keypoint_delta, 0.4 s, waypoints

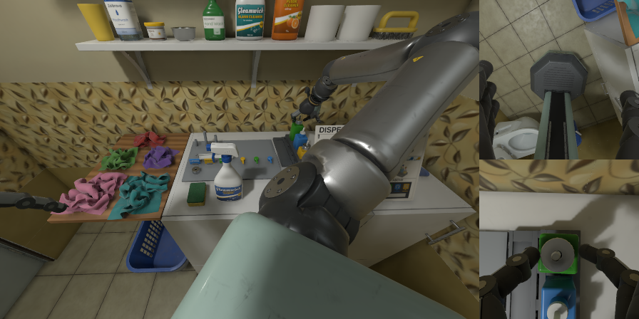R 310 403 741, -6 86 50, 99 -1 14, 40, tips 0 -30 145, 23 99 132, 0 28 146, -23 98 134. L -392 278 102, 0 100 0, 49 0 87, 126, tips 0 76 145, 23 -74 147, 0 -74 147, -23 -74 147. Base. Head -61 42. Camera 1409, 0 68 74, 100 0 0

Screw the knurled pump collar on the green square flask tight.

R518501504476499477458498507t500500500i500504496m500500500r500503497 L500500500500500500500500500 B500500500
